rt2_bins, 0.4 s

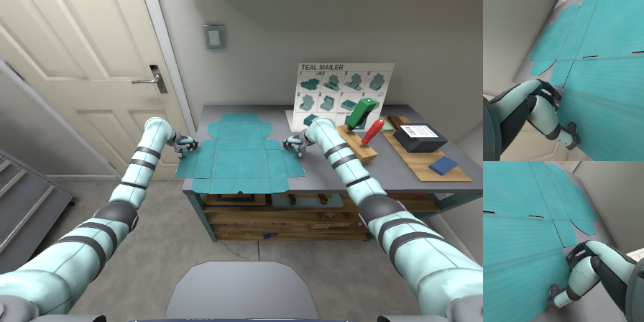R 595 -221 4, -11 -7 -99, 86 50 -13, 35, tips 13 7 93, 13 72 93, 5 37 62. L 593 231 4, -12 7 -99, -86 49 14, 33, tips 13 -8 92, 13 -71 93, 5 -36 63. Base. Head 0 46. Camera 118 0 544, 63 0 -78, 0 -100 0

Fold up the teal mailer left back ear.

0 137 150 148 134 126 126 136 128 127 129 128 128 130 128 128 128 139 120 145 122 116 97 185 128 124 128 129 132 128 128 128 125 128 128 128 128 128
